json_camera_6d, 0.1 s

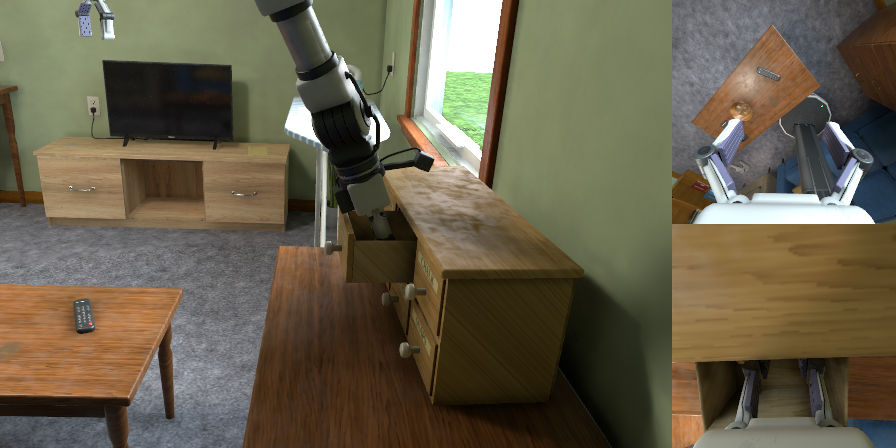R 83 43 868, 35 86 37, 9 36 -93, 33. L -532 -413 1251, -4 93 36, 72 27 -63, 96. Camera 467, 4 -93 -36
{"right": {"position": [0.083, 0.043, 0.868], "rotation": [0.934, -0.355, -0.048, 0.090, 0.363, -0.927], "gripper": 0.033}, "left": {"position": [-0.532, -0.413, 1.251], "rotation": [0.689, -0.230, 0.687, 0.723, 0.275, -0.634], "gripper": 0.096}}

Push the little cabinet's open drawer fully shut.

{"right": {"position": [0.081, 0.039, 0.866], "rotation": [0.933, -0.356, -0.047, 0.091, 0.362, -0.928], "gripper": 0.033}, "left": {"position": [-0.532, -0.413, 1.251], "rotation": [0.689, -0.231, 0.687, 0.723, 0.274, -0.634], "gripper": 0.096}}
